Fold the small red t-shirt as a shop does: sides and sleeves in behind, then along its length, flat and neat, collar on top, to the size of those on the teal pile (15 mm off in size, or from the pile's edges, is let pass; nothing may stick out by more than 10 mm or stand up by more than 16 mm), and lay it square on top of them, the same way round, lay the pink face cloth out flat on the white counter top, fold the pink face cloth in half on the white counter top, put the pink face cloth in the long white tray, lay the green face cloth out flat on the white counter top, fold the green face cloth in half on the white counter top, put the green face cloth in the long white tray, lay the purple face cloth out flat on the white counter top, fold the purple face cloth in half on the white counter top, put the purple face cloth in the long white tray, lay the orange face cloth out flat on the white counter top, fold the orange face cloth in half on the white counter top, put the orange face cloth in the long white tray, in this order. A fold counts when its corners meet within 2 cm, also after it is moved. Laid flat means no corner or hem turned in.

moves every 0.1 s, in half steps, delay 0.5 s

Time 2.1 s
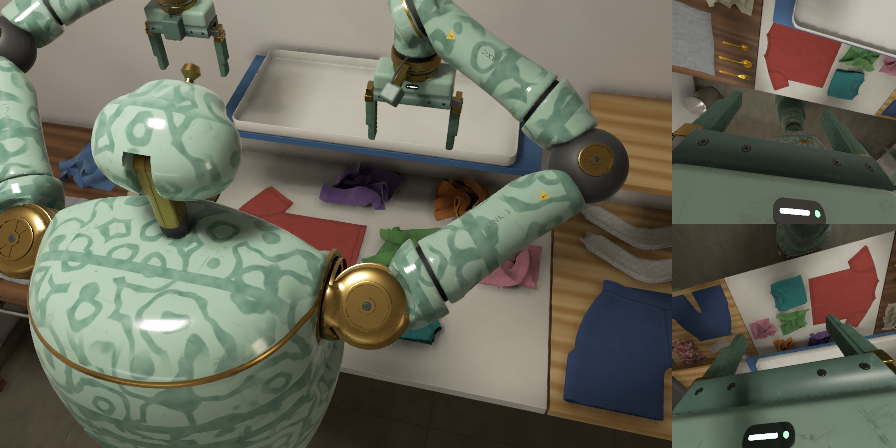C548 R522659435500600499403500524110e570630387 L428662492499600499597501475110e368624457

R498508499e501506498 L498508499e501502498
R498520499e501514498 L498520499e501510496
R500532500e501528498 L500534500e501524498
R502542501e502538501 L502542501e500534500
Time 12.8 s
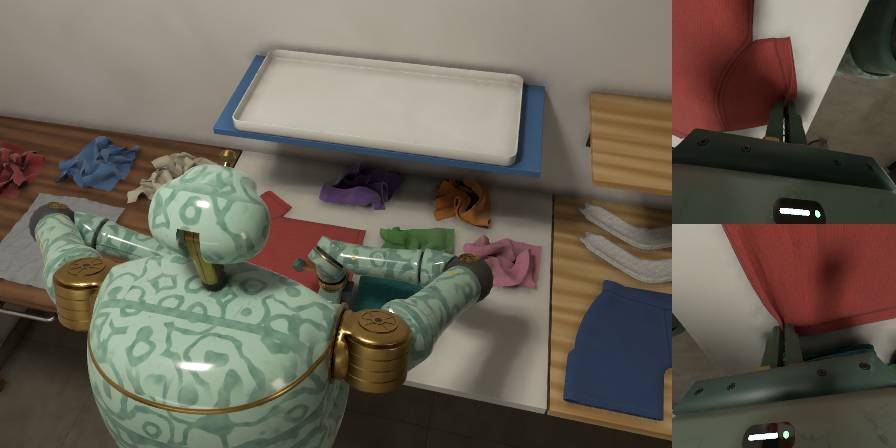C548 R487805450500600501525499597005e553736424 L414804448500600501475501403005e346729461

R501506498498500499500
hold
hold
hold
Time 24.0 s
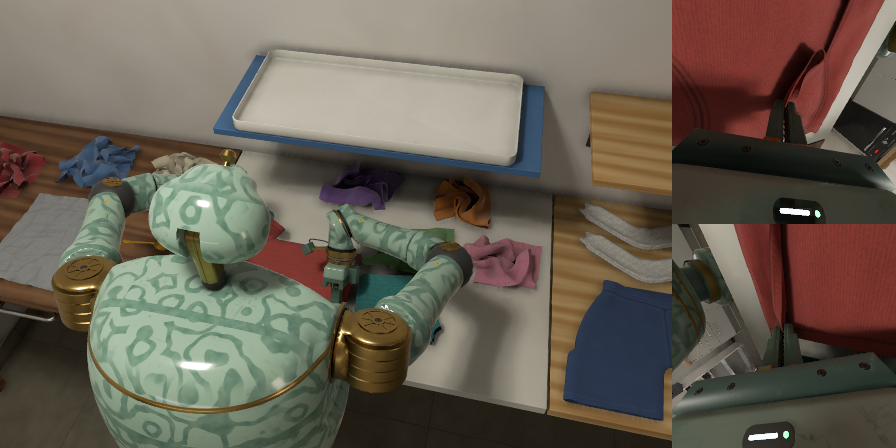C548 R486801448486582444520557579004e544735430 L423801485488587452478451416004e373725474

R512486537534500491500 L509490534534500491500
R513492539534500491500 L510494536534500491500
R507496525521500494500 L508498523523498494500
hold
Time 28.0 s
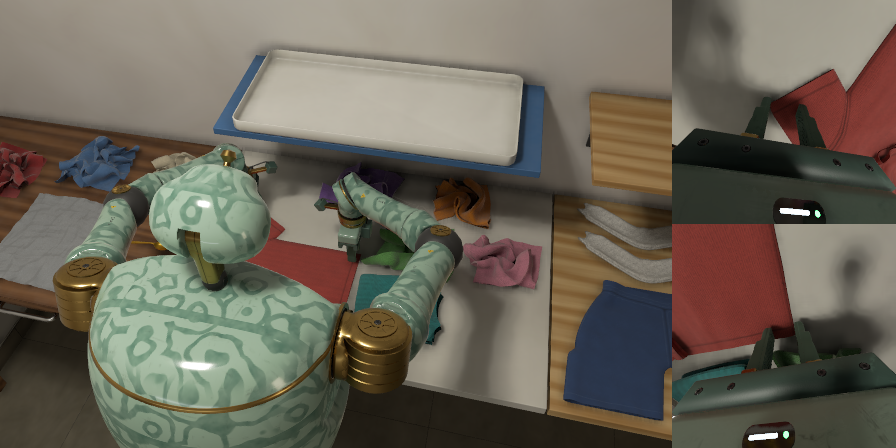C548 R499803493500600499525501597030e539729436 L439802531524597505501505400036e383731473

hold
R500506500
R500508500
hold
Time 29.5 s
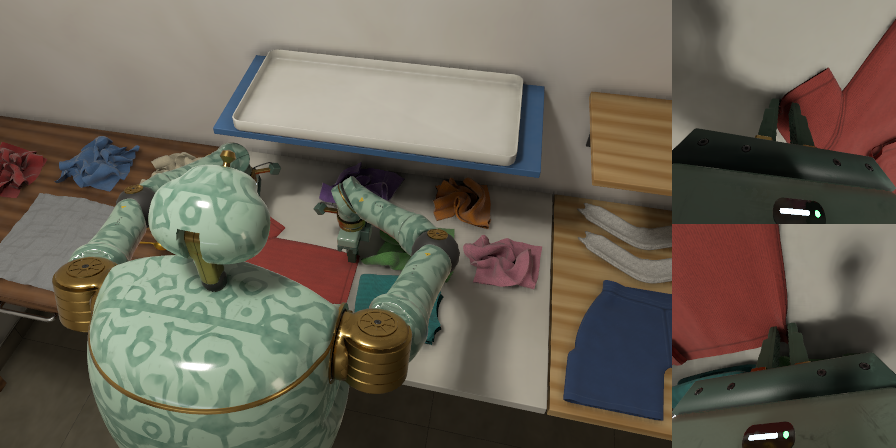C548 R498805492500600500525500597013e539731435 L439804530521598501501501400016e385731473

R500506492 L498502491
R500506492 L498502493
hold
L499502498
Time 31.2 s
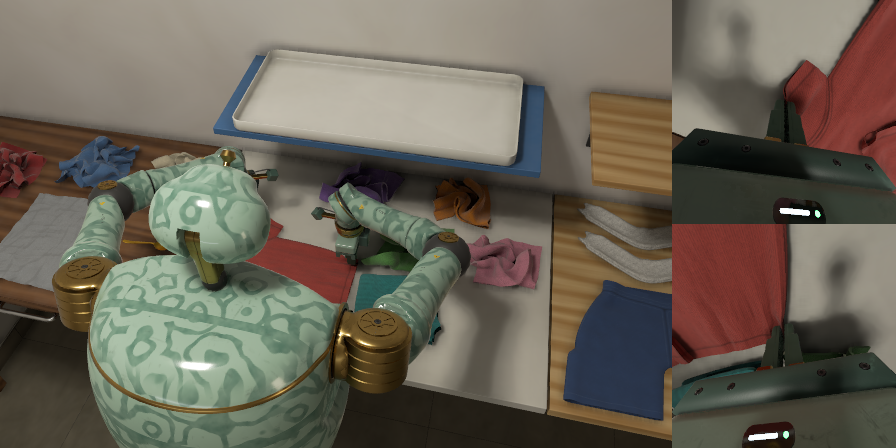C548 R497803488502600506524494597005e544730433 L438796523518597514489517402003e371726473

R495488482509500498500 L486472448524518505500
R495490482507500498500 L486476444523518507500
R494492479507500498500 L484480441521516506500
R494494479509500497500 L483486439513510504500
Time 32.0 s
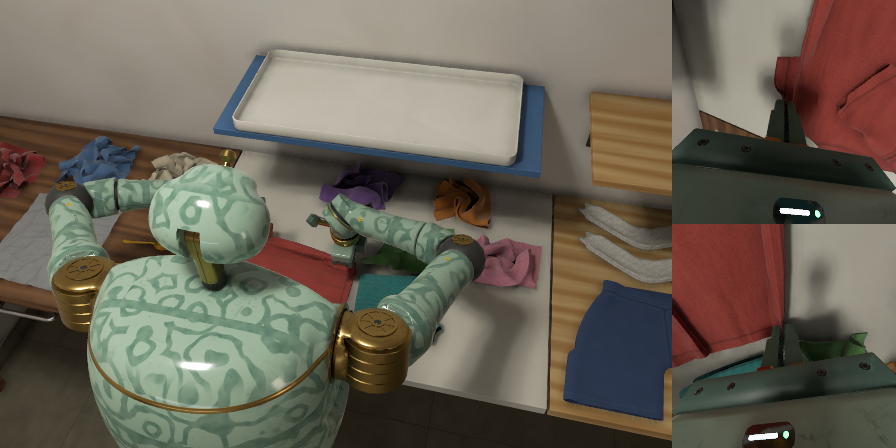C548 R495798482504598517524482595005e550729429 L432785504518590540465544418003e352721467

R495500482507500498500e504486501 L484512443
R494502484509500498500e503488503 L484518447
R496504484509500498500e501492502 L488520450500500500500e490510491
R496506484507500498500e499494502 L488524455
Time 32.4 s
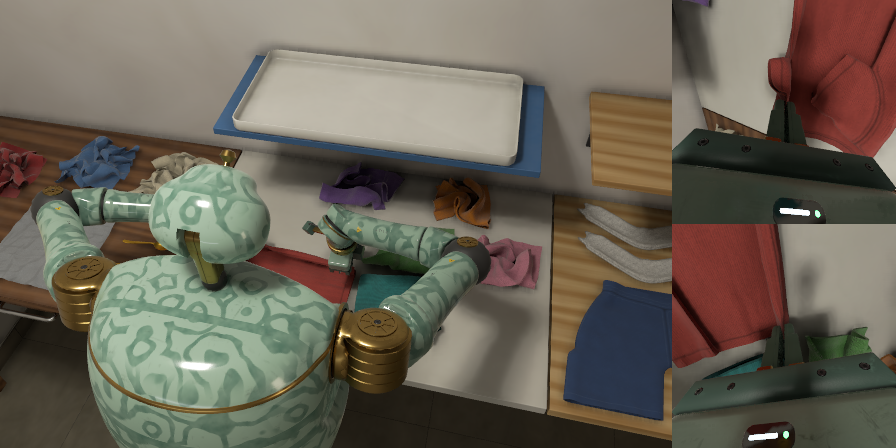C548 R494798478506597524524475594005e552729428 L429784491519589542463546419003e347722464

R497504489507500498500e497494503 L489526459
R495506490507500498500e496494505 L491528466
R497508491507500498500e496494505 L493526473
R498508491507500498500 L494526477
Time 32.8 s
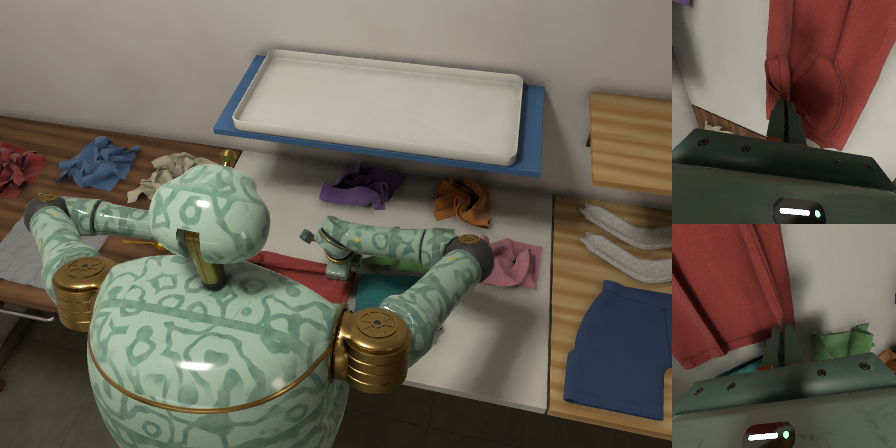C548 R493798474507595530523469592005e553726428 L426787480519589542463546419003e344724461

R500506494507500498500 L496526480
R499508496507500498500e497496503 L496524486
R499508496505500497500e493488508 L498522491
Re496490507 L499514496
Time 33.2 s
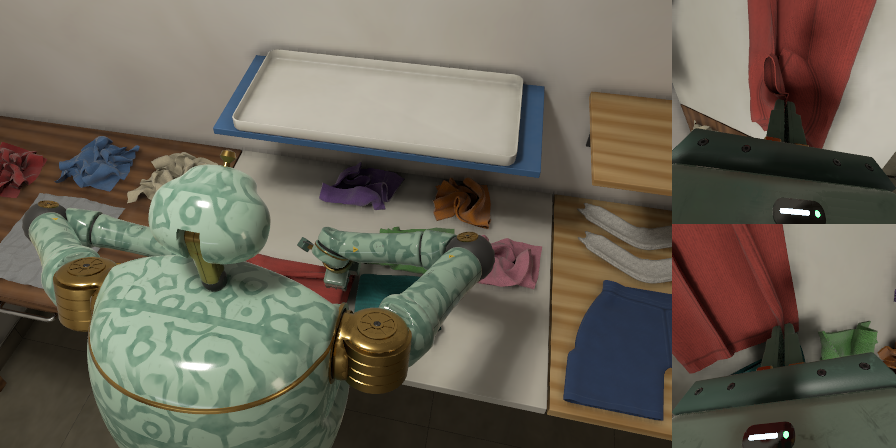C548 R493800472509593534523464591005e553725429 L424792473519589542464546419003e343727459

L499504498
hold
hold
hold
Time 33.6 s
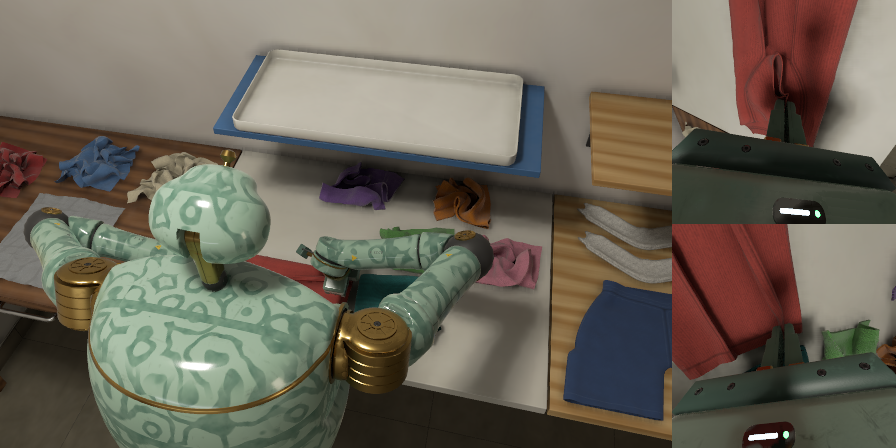C548 R493801471510592539522460589004e552724429 L423798470519589542463546419003e343731458

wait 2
R498496493498500501516e501492502 L500496494498500501517
R496492486493500502519e501484504 L499492489493500504523
R496486484486500504500e503482503 L496488484484496506500
R495484482479500506505e504484501 L496486480475492507504
R494484477474496505500 L497484474473488507500
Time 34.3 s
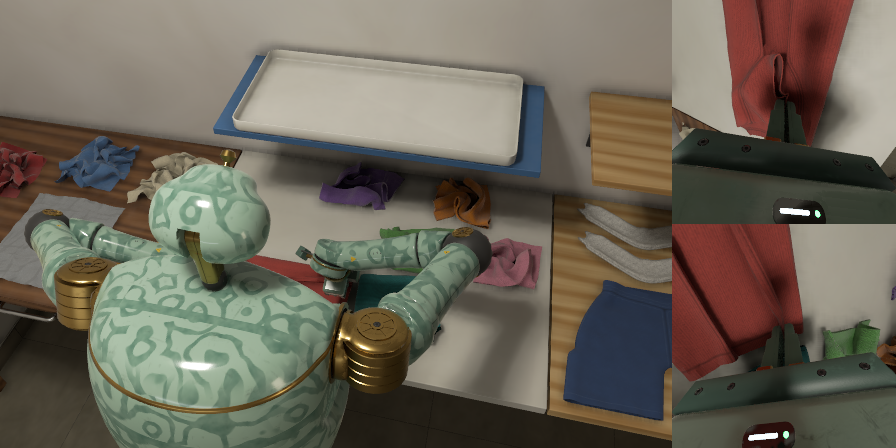C548 R493801471510592539522460589004e552724430 L423798469519589541463546419003e343731458

R493480473472488504504 L502480473473484507504
R493472469474480503500 L508474473473478507500
R494468465479474502500 L518466474474474505500
R496468463486468498500 L533464481479470502500
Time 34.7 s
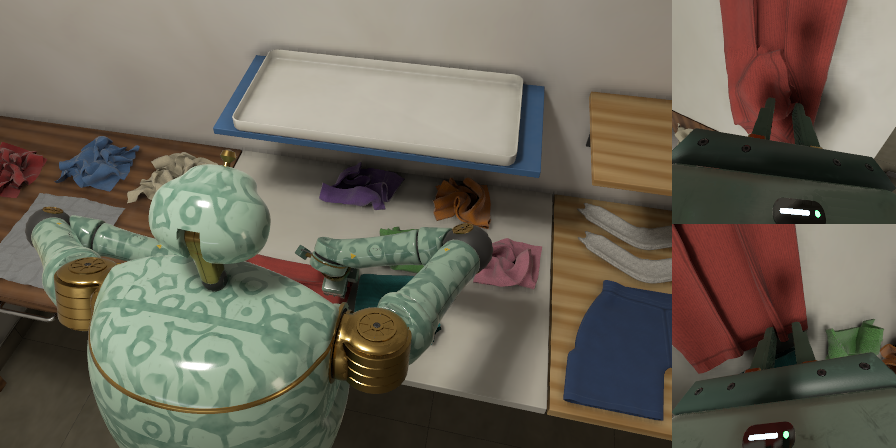C548 R492800468508594532523467591028e552721430 L422797467515593534464538415030e344729460

R498472466490466497500 L541468487483470501500
R499484477496478499500 L531480493491480502500
R500494492498492499500
hold
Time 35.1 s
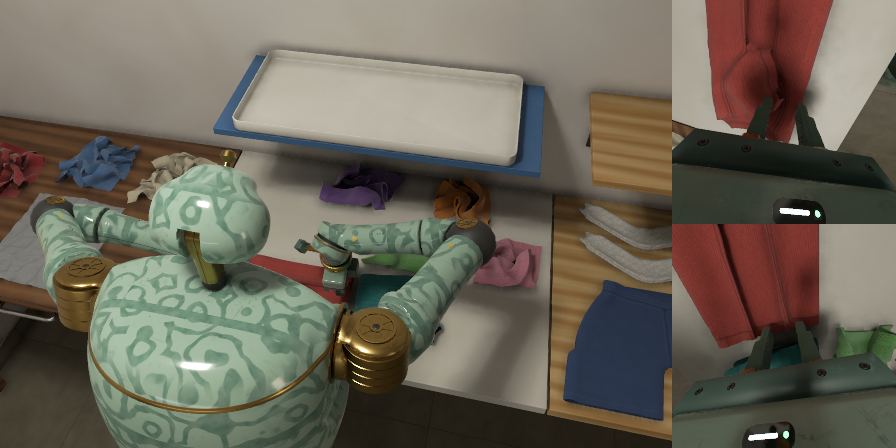C548 R490795463504599515514485598032e553716431 L423792462507598517475519405034e349725465

hold
hold
hold
R499498489501492498500 L509498511498492499500
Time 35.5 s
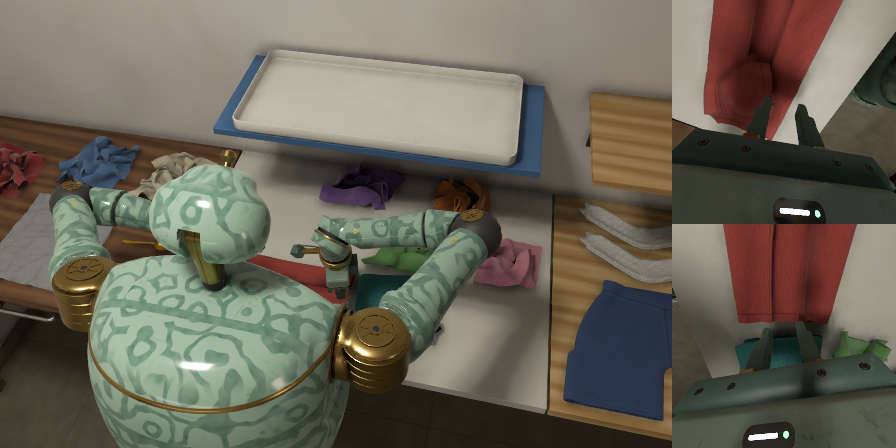C548 R490790457502599510495490599032e554712430 L430787460504600509491509401034e357722469

R498496479501484498500 L520496523498484501500
R499496475501478498500 L529496529498478501500
R499496475501476496503 L533496529498476501500
R497496474501474496500 L537496530498474499500
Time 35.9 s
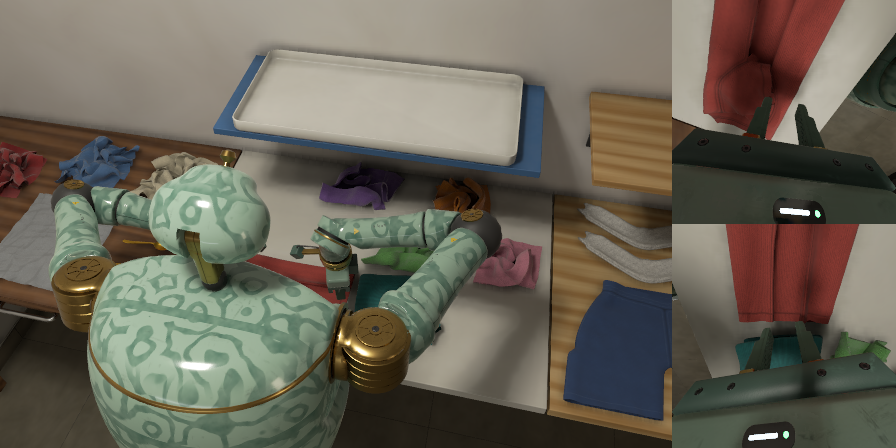C548 R490790457503599510495490599032e554712430 L429787460504600509491509401034e357722469

R497498476501474496500 L539498529498472499500
R498500479501472496500 L546498526498470501500
R496500480501468496500 L551498526498468501500
R496502480501466496500 L555498525498466501500
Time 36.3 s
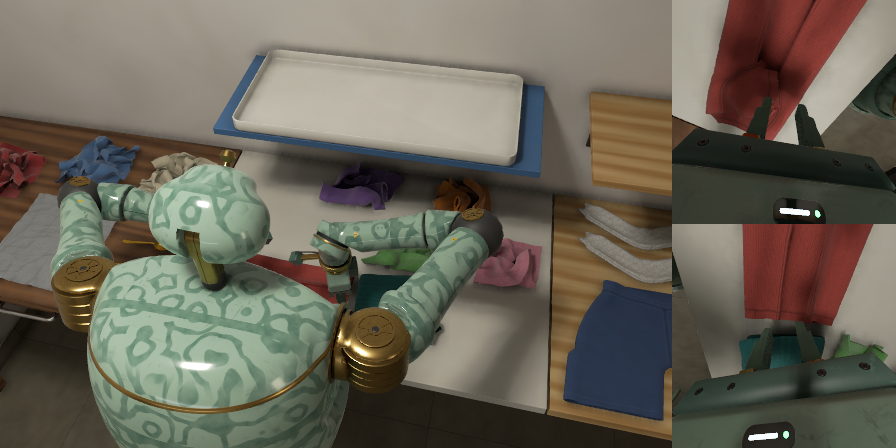C548 R490790453503599511483490598033e555710430 L434786464502600507503507400034e363721472

R494504484502466494500 L556500521498466501500
R494504486502466494500 L561502518498466501500
R495506488501466496500 L564504517498464499503
R495508490501466496500 L565504513498462499500
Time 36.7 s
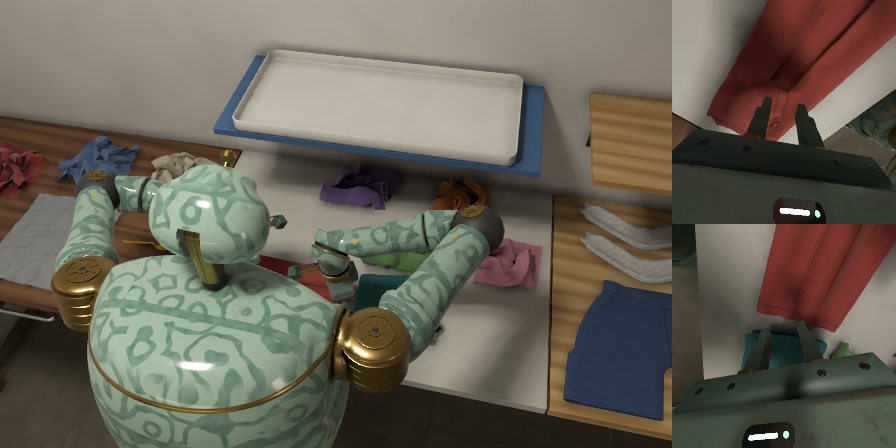C548 R489789449503599512464490593035e555708430 L443786471499600506524506403034e373719475

R493510494502466494500 L564504511498462501500
R493510496502466494500 L565506507496464501500
R494510498501466496500 L563508504496464501500
R496510499501466496500 L562510502498464499500
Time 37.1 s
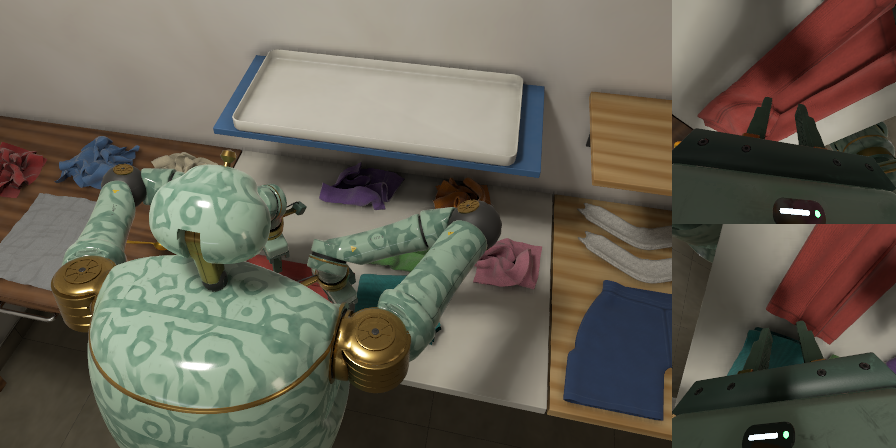C548 R488790445503599515442490581035e553706432 L455787475497600503547505412034e387718477

R496512501503468497500 L559512499498464499500
R496512501503470497500 L553512497498464501500
R496510501501472496500 L550512494498464501500
R498510501501474496500 L545514495498466501500
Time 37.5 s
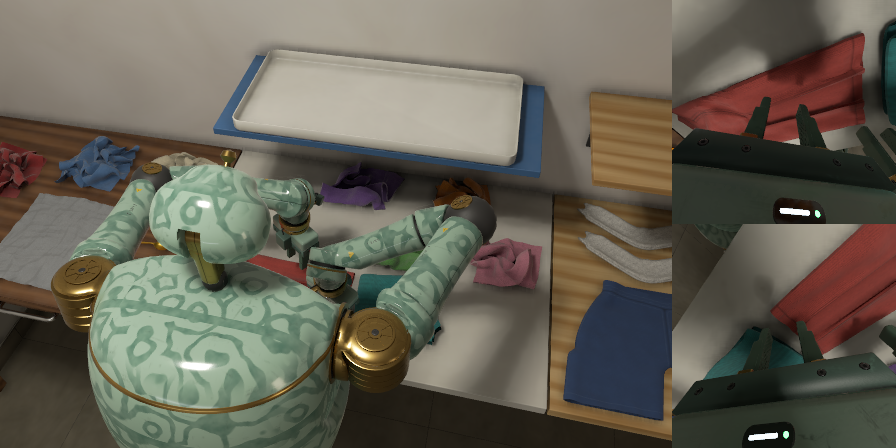C548 R487792444503599516423491563035e551705433 L469788478495600500569503428037e402718476

R498510501501476496500 L542516494498468501500
R498508499501478496500 L535516494498470499500
R498506501501482496500 L529514492498472499500
R500504500501488498500 L525514493500482500500
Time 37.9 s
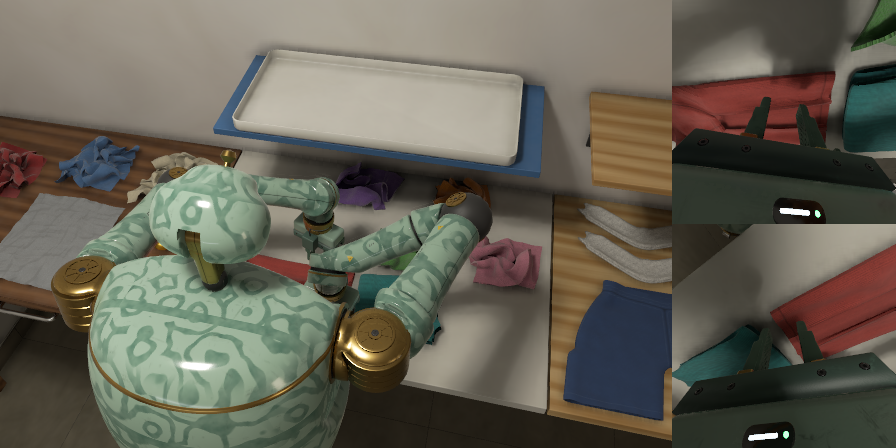C548 R486795444501598518410493544035e549704435 L481790478494600496586503449037e415720472

R500502500 L521514494
L517514493500498500500
L512512493
hold
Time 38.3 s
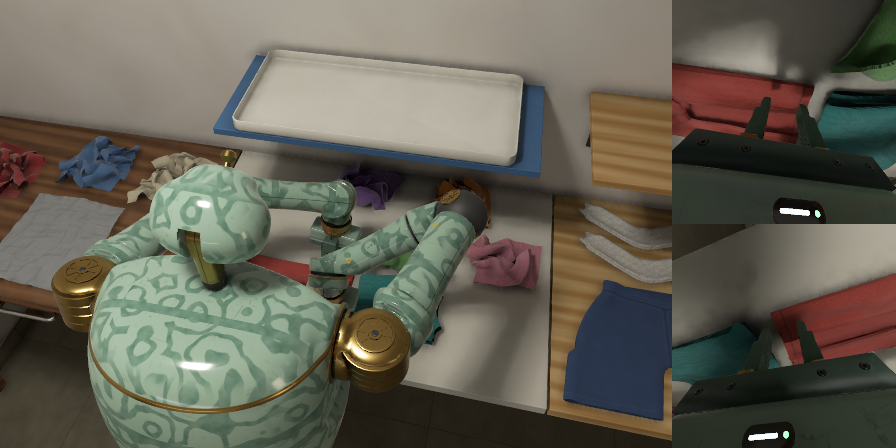C548 R486797445500598519404495528035e547704436 L489794477494600493595503470037e424722468

L502502499
hold
hold
R500508500 L498506499
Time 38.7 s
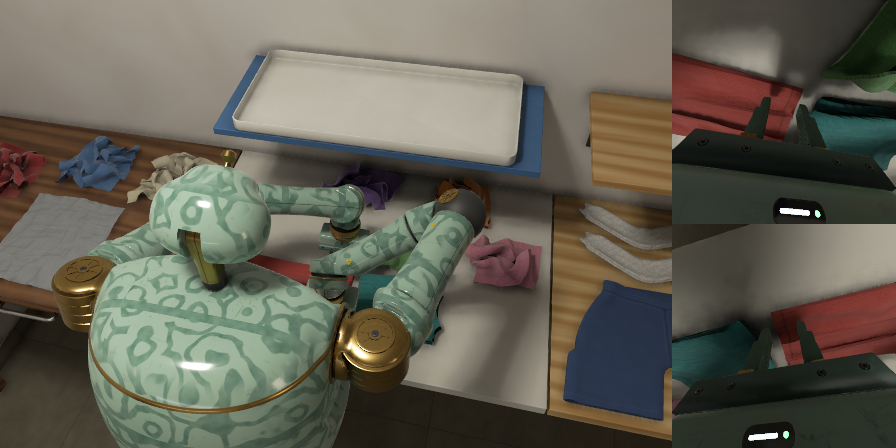C548 R486798445500598519403495524035e547704436 L493797475494600492597504476037e428724465

R498516499 L498514499
R498522499 L500522500
R498524499 L501524498
R498524499 L499522498
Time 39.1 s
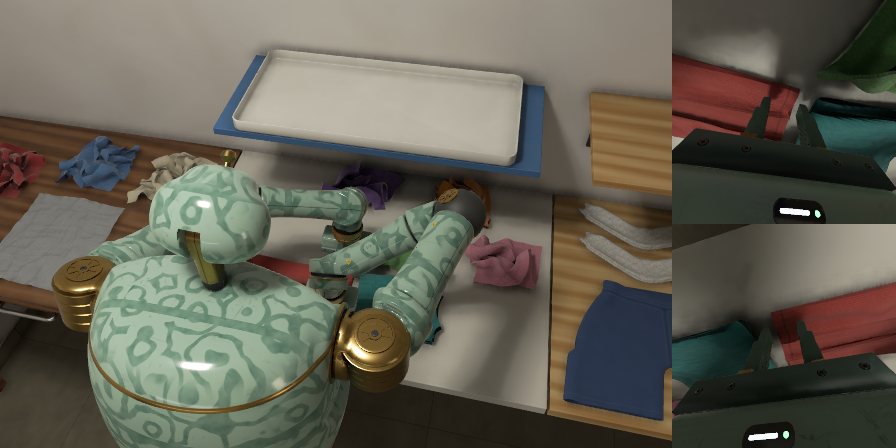C548 R486798445500598519403495524035e547704436 L494798475494600493597504476037e428724465

R500520500 L498518499
R501512498 L500512500500500500497
R501504498
hold
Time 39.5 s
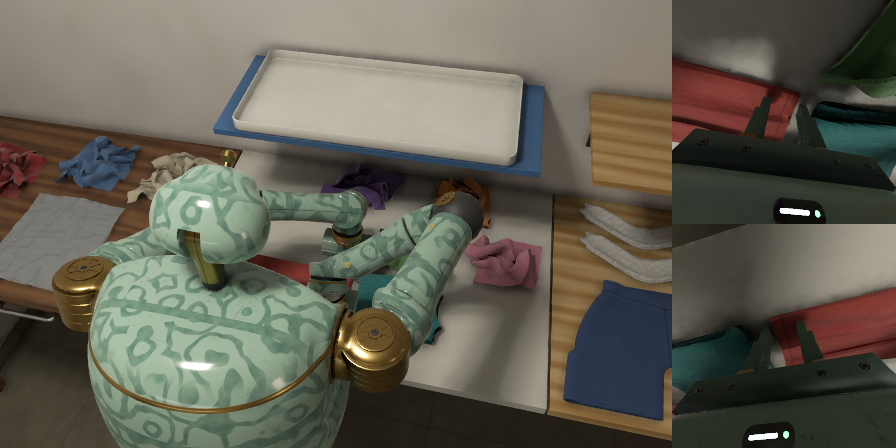C548 R486802445500598519403495524035e546707436 L494802475495600492597504476037e429727463

hold
hold
hold
R500504500500500500497 L498502499
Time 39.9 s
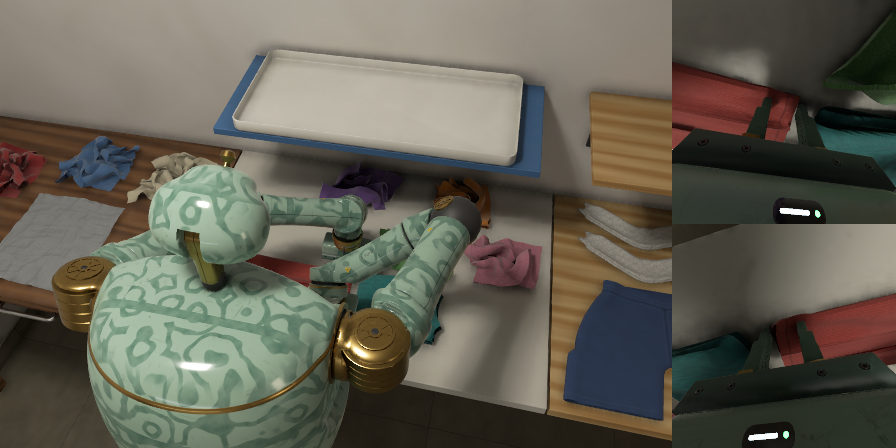C548 R485804445500598520403495524036e546709436 L494804475495600493597504476034e430728462

R498504501500500500490 L494502500501500502492
R496504501499502502500 L493504502
R496504501499502502495 L493502502501500504490
R496504501 L493502502
R496504501500500500494 L494504500501500504492
R494504500501500502500 L491502502
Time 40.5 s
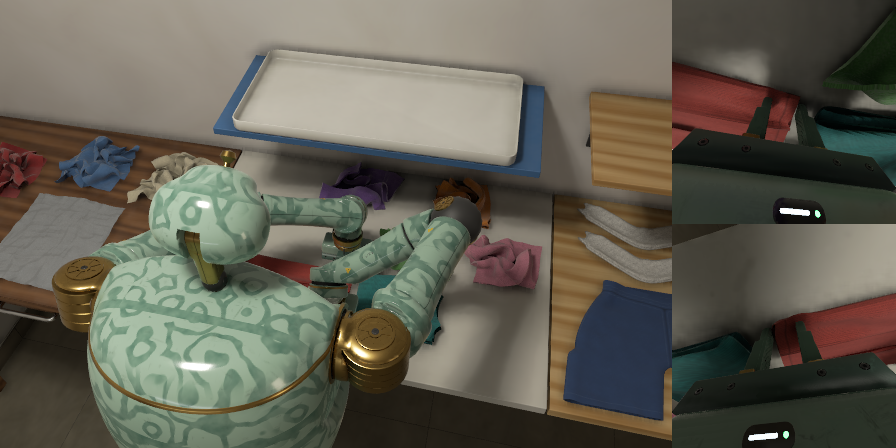C548 R485804445499598520403494524026e546709436 L494804475494600493597504475032e429728463

R496504501501500502494 L491502502501500504495
R494504500
R496504501499500502497 L494502500501500502497
R493504502 L493502502501500502500
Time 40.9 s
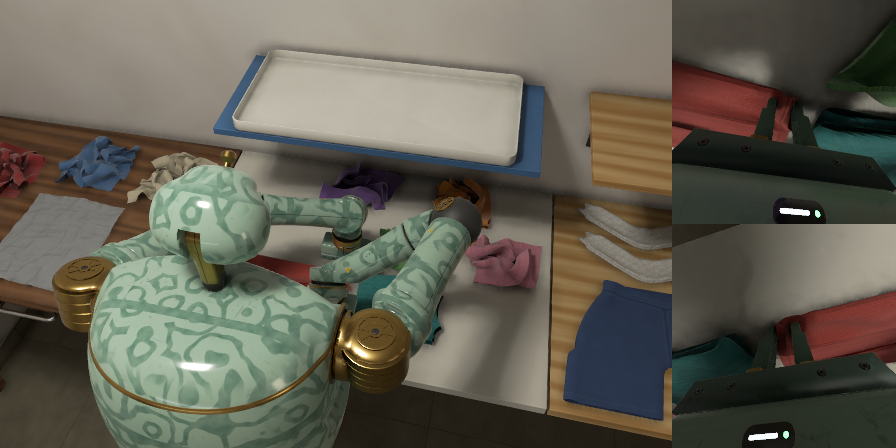C548 R484804445498598520403492525015e546710436 L492804476492599494597507476015e430728462

R493504502 L493502502501500504500
hold
hold
R500504500500500500508
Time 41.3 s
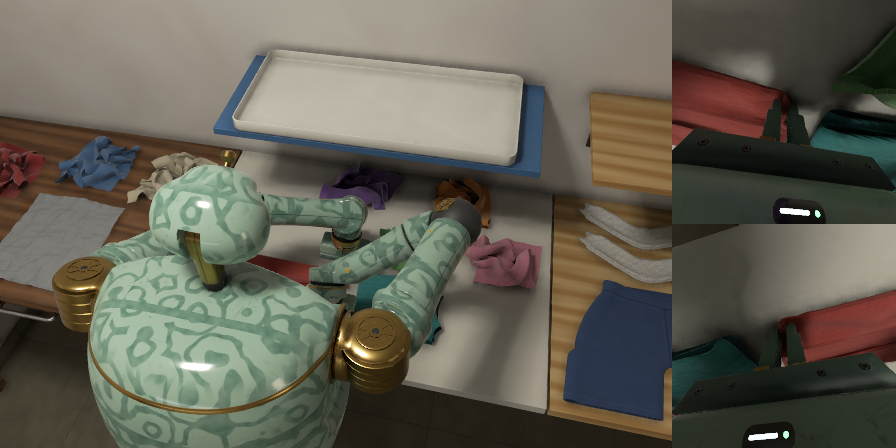C548 R483804446496598521404491525006e546710436 L491804476490599494597509475007e430728463

R500504500500500500490
hold
R500504500500500500500
L498502499
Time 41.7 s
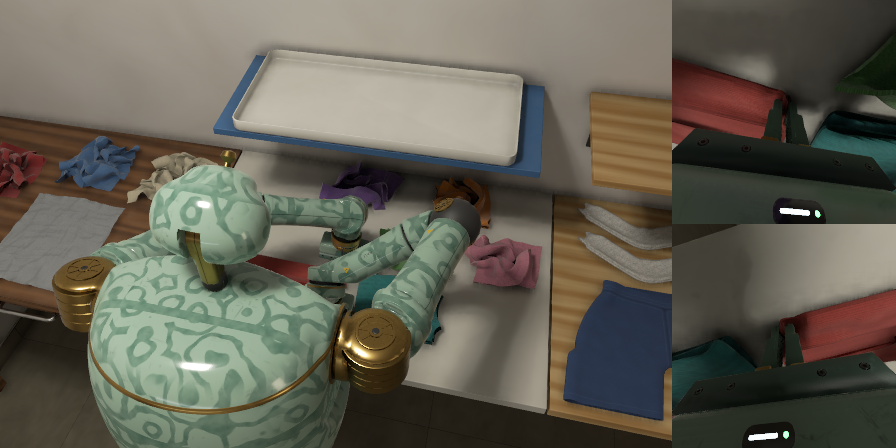C548 R482804446495598521404490525006e546710436 L491804476488599495596510475007e430727462

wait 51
R498490499499500498500 L496486501499500498500
R498474499497500495500 L496472501497500495500
R494462500498500491500 L493460502498500491500
R492454500498500491500 L493454502498500491500
R487452500497500491500 L489452503497500491500
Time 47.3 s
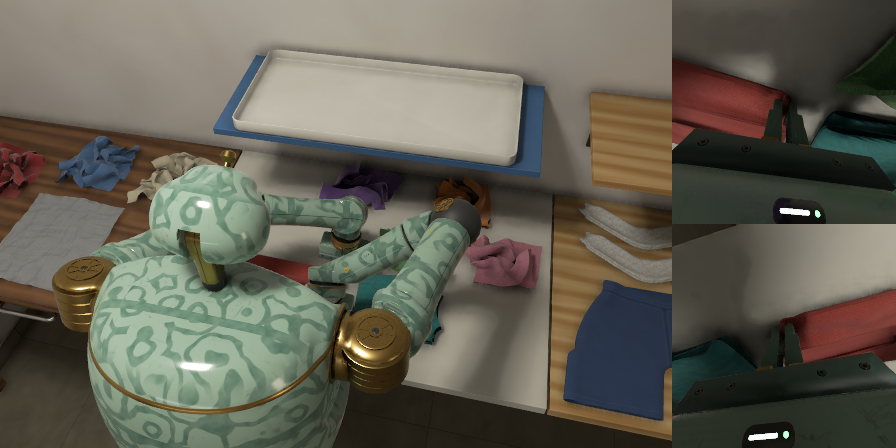C548 R482804446495598521404490525005e546710436 L490804476488599495596510475007e430727462

R484452504497500489500 L484452504497500489500
R479454506497500489500 L477454506497500489500
R475456507497500489500 L475454507497500489500
R471458508497500489500 L472458508497500489500
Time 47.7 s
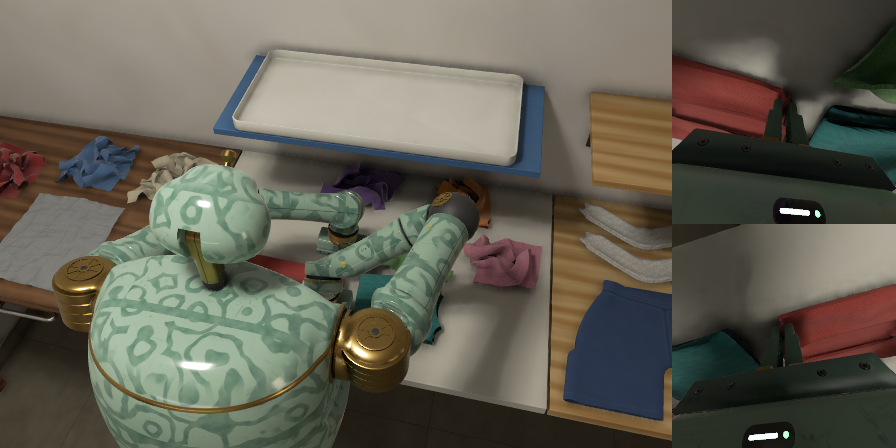C548 R481799446499598520403494525005e543704438 L489798476492600494597506475007e424724467

R469462507497500489500 L469464507497500491500
R467468507497500489500 L466468509497500491500
R467474507497500491500 L466472511497500491500
R469478507497500491500 L468478509498500491500
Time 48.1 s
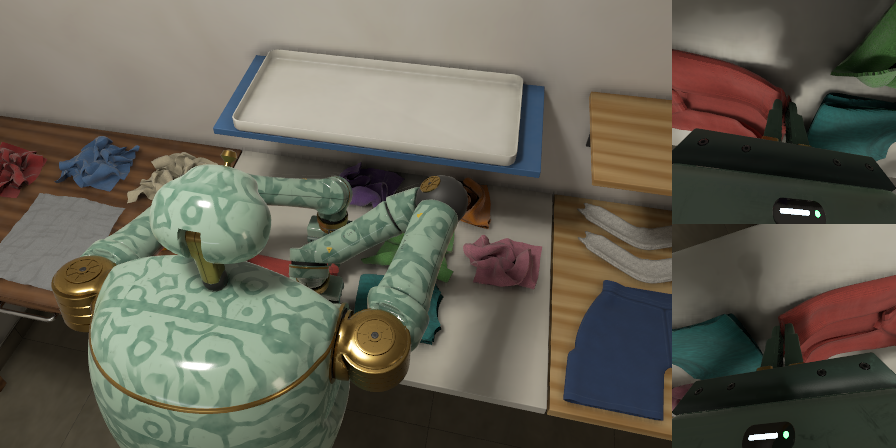C548 R478789447506598518403501525005e536696441 L486788477500600492597498475007e414719473

R473482507498500493500 L473484507498500493500
R484490504499500496500 L482490503
hold
hold
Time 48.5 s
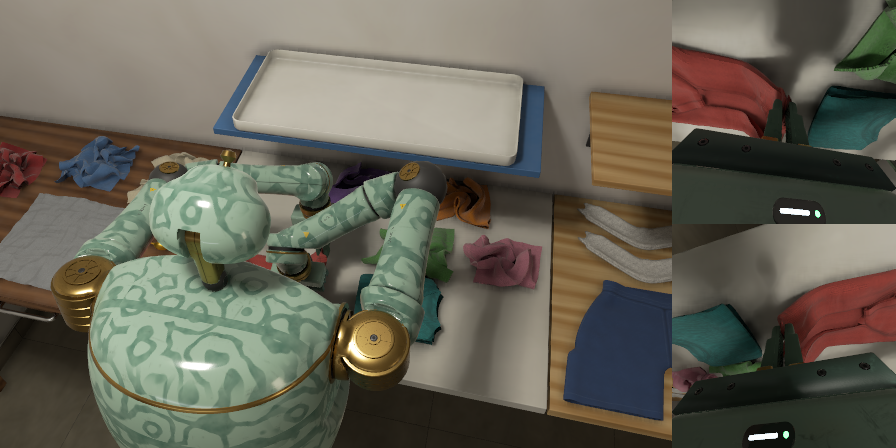C548 R471781449514598516404510525005e526691444 L479781479508599490596490475007e402716476

hold
hold
B500501500
B500506500
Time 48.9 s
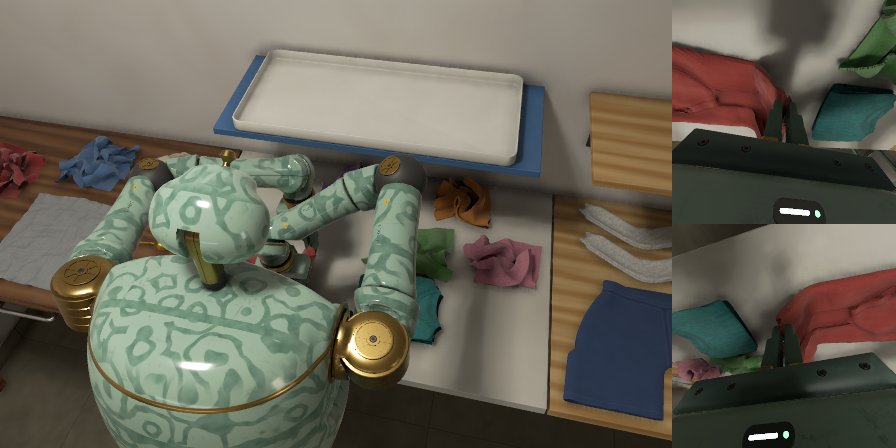C548 R467778450518597515404514524005e520689445 L474778481512599488596486476007e397715477

B500517500
B500529500
B500540500
B500548500
